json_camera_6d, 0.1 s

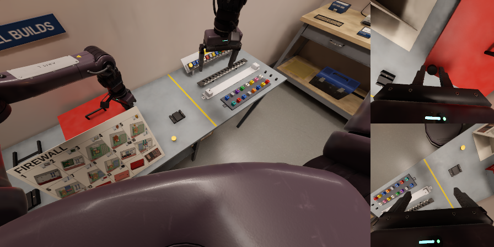R 119 -225 498, 0 49 87, -99 15 -8, 110. L -291 -74 671, 0 48 87, -90 -39 21, 34. Base. Camera 665, 0 -49 -87
{"right": {"position": [0.119, -0.225, 0.498], "rotation": [0.166, 0.861, -0.481, -0.986, 0.145, -0.081], "gripper": 0.110}, "left": {"position": [-0.291, -0.074, 0.671], "rotation": [-0.439, 0.785, -0.436, -0.899, -0.386, 0.210], "gripper": 0.034}, "base": [0.000, 0.000, 0.000]}

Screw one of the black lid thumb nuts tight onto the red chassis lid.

{"right": {"position": [0.119, -0.226, 0.498], "rotation": [0.166, 0.860, -0.482, -0.986, 0.145, -0.082], "gripper": 0.110}, "left": {"position": [-0.291, -0.075, 0.672], "rotation": [-0.439, 0.785, -0.436, -0.898, -0.386, 0.210], "gripper": 0.013}, "base": [0.000, 0.000, 0.000]}
